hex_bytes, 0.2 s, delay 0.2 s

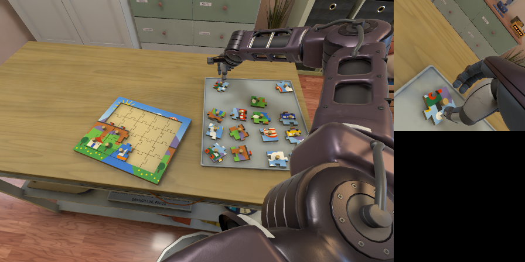R 95 475 586, 0 100 0, -8 0 100, 30, tips 13 18 104, 19 61 105, 5 61 105, -8 34 56, -18 33 50. Base. Head -34 55. Camera 534, 0 82 57, 100 0 0

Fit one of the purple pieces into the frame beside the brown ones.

7FF80384A800800800B0D7FE83F8008007CC8008017C5808800800800800800800800800800800800
